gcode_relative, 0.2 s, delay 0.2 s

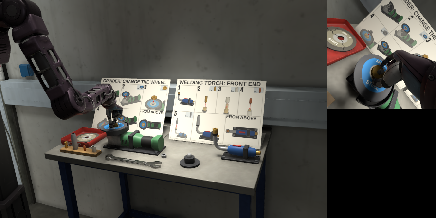R 407 -315 110, 0 0 -100, 100 -9 0, 25, tips 13 13 105, 13 64 105, 5 38 53, -8 35 47, -18 34 43. Base. Camera -853 -672 550, 95 9 -29, 7 -99 -7

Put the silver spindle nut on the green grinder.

G91 G1 X-0.1 Y-0.5 Z1.3 A0.0 B0.0 C0.0 S32.7
M100 (middle) 0.0 -0.1 2.4
M100 (ring) 0.0 -0.6 3.4
M100 (little) 0.9 -0.3 2.4
